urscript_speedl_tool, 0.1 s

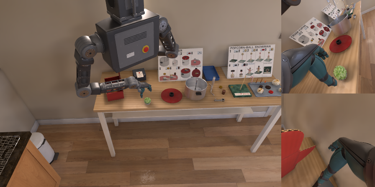R -207 1001 1516, -1 100 3, -54 -4 84, 96, tips 15 -12 123, 21 106 124, 4 106 125, -13 107 122. L -16 1103 1166, 7 99 8, -75 10 -66, 83, tips 15 2 124, 21 -96 125, 4 -96 125, -12 -97 122. Base. Camera 1221, -4 69 73, 100 6 0

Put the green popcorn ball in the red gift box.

speedl(in_tool([0.000, 0.000, 0.000, 0.00, 0.00, 0.00]), a=5) # right
rq_move(0) # right
set_thumb([0.000, 0.000, 0.000]) # right
set_index([0.000, 0.000, 0.000]) # right
set_middle([0.000, 0.000, 0.000]) # right
set_ring([0.000, 0.000, 0.000]) # right
speedl(in_tool([0.009, -0.014, 0.103, -0.04, -0.01, 0.08]), a=5) # left
rq_move(35) # left
set_thumb([0.000, 0.000, 0.000]) # left
set_index([0.000, 0.000, 0.000]) # left
set_middle([0.000, 0.000, 0.000]) # left
set_ring([0.000, 0.000, 0.000]) # left
set_base([0.000, 0.000, 0.00])
